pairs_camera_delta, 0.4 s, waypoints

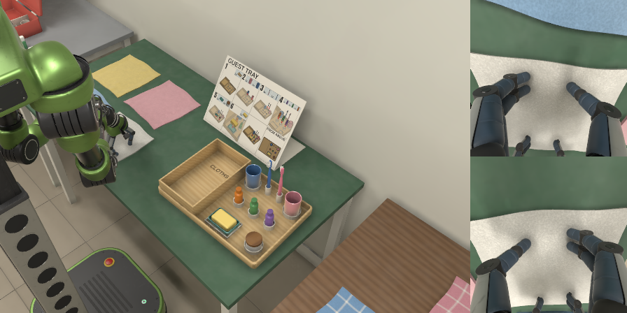R -458 -39 1829, 0 70 72, -71 50 -49, 56, tips 0 -37 145, 12 36 146, -12 36 146. L -578 -126 1912, 0 69 72, 71 -51 49, 56, tips 0 37 145, 12 -36 146, -12 -36 146. Base. Camera 1312, 0 -69 -72

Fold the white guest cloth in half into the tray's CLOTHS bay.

R: position x=+0 y=+2 z=+2 rotation rx=+0.0 ry=+0.0 rz=+0.0 grip=-33 thumb thumb_x=+0 thumb_y=+20 thumb_z=-4 index index_x=+0 index_y=-15 index_z=-2 middle middle_x=+0 middle_y=-15 middle_z=-2 | L: position x=+0 y=+2 z=+2 rotation rx=+0.2 ry=+0.0 rz=-0.1 grip=-34 thumb thumb_x=+0 thumb_y=-20 thumb_z=-4 index index_x=+0 index_y=+16 index_z=-2 middle middle_x=+0 middle_y=+16 middle_z=-2 | base forward=+0 left=+0 turn_left=+0.0
